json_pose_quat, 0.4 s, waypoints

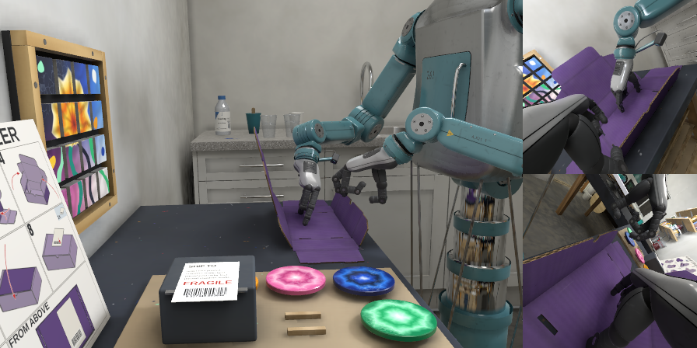R 434 -73 16, 22 -3 -98, 11 99 0, 55, tips 14 -1 124, 13 94 125, 7 43 73. L 347 63 80, 9 -20 -98, -88 45 -17, 30, tips 16 -16 107, 16 -78 108, 6 -43 74. Base. Camera 690 958 322, -14 -97 -18, -99 15 -2
{"right": {"position": [0.434, -0.073, 0.016], "rotation": [0.111, 0.057, 0.992, -0.007], "gripper": 0.055, "thumb": [0.014, -0.001, 0.124], "index": [0.013, 0.094, 0.125], "middle": [0.007, 0.043, 0.073]}, "left": {"position": [0.347, 0.063, 0.080], "rotation": [0.014, 0.512, -0.852, 0.108], "gripper": 0.030, "thumb": [0.016, -0.016, 0.107], "index": [0.016, -0.078, 0.108], "middle": [0.006, -0.043, 0.074]}, "base": [0.000, 0.000, 0.000]}

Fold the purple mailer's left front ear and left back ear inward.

{"right": {"position": [0.433, -0.076, 0.005], "rotation": [0.105, 0.055, 0.993, -0.014], "thumb": [0.015, -0.001, 0.124], "index": [0.015, 0.095, 0.125], "middle": [0.007, 0.043, 0.072]}, "left": {"position": [0.370, 0.091, 0.081], "rotation": [0.094, 0.605, -0.773, 0.166], "gripper": 0.028, "thumb": [0.015, -0.015, 0.107], "middle": [0.006, -0.044, 0.074]}, "base": [0.000, 0.000, 0.001]}
